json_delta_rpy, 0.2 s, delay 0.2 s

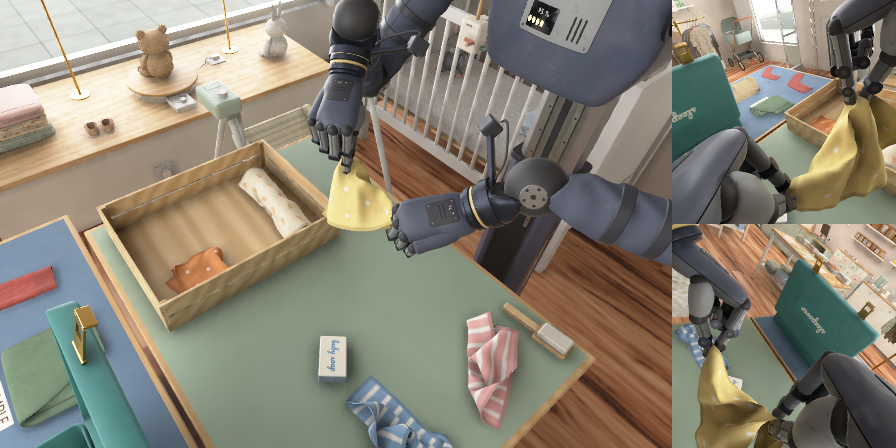R 463 -103 1122, 4 14 -99, 85 51 11, 0, tips 14 38 125, 17 51 126, 7 45 63, -10 43 56, -22 42 51. L 464 26 1071, -10 -43 -90, -89 44 -11, 0, tips 12 -41 125, 18 -49 125, 6 -45 63, -10 -43 56, -22 -42 51. Base. Camera 872 328 1604, -46 -51 -72, -76 65 3

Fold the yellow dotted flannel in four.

{"right": {"position": {"x": 0.0, "y": -1.2, "z": -1.3}, "rotation": {"roll": 0.6, "pitch": 0.3, "yaw": -1.0}}, "left": {"position": {"x": 2.5, "y": 0.3, "z": 4.4}, "rotation": {"roll": 2.0, "pitch": -0.9, "yaw": -0.4}}}
